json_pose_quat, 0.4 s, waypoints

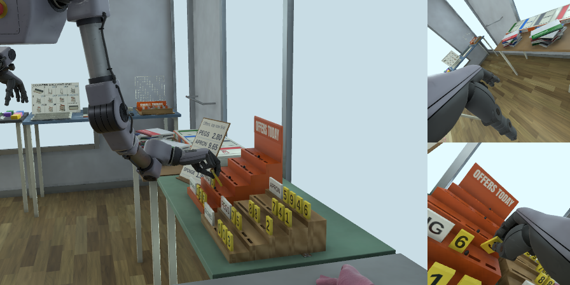R 389 -482 127, 23 -57 -79, 32 -72 61, 0, tips 15 38 123, 21 54 125, 5 53 125, -12 42 56, -28 39 51. L 593 425 346, 0 0 -100, -100 0 0, 96, tips 15 12 123, 26 -105 124, 5 -106 125, -16 -106 122, -40 -102 103. Base. Camera -1168 -868 547, 95 24 -19, 24 -97 -2
{"right": {"position": [0.389, -0.482, 0.127], "rotation": [0.319, 0.927, 0.190, 0.058], "gripper": 0.000, "thumb": [0.015, 0.038, 0.123], "index": [0.021, 0.054, 0.125], "middle": [0.005, 0.053, 0.125], "ring": [-0.012, 0.042, 0.056], "little": [-0.028, 0.039, 0.051]}, "left": {"position": [0.593, 0.425, 0.346], "rotation": [0.001, -0.707, 0.707, 0.000], "gripper": 0.096, "thumb": [0.015, 0.012, 0.123], "index": [0.026, -0.105, 0.124], "middle": [0.005, -0.106, 0.125], "ring": [-0.016, -0.106, 0.122], "little": [-0.040, -0.102, 0.103]}, "base": [0.000, 0.000, 0.000]}

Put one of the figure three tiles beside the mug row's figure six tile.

{"right": {"position": [0.401, -0.475, 0.112], "rotation": [0.318, 0.927, 0.191, 0.058], "thumb": [0.021, 0.077, 0.101], "index": [0.019, 0.031, 0.114], "middle": [0.005, 0.034, 0.113], "little": [-0.027, 0.040, 0.051]}, "left": {"rotation": [0.000, -0.707, 0.707, 0.000]}}
